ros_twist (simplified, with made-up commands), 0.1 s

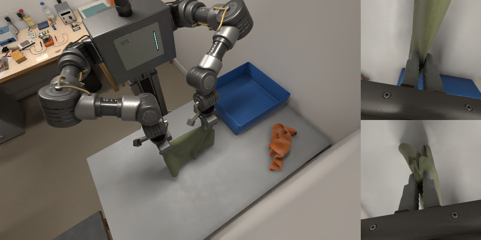R 542 -142 262, 0 0 -100, -100 2 0, 8. L 544 72 262, 0 0 -100, -100 2 0, 8. Camera 877 -187 996, -49 21 -85, 52 85 -9

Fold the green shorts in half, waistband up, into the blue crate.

right_twist: {linear: {x: 0.003, y: 0.000, z: 0.085}, angular: {x: 0.00, y: 0.00, z: 0.00}}
right_gripper: {position: 0.008}
left_twist: {linear: {x: 0.001, y: 0.000, z: 0.089}, angular: {x: 0.00, y: 0.00, z: 0.00}}
left_gripper: {position: 0.007}
